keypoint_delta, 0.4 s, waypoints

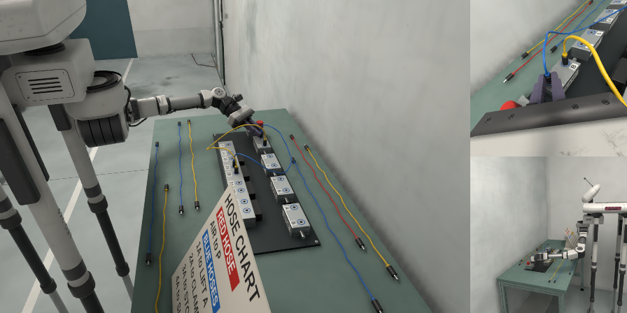R 82 583 1059, 73 44 -52, -58 0 -81, 12. Base. Camera 648, -1 55 84, 100 2 0

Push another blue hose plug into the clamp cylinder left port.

R502501500490504490504503510 B500500500
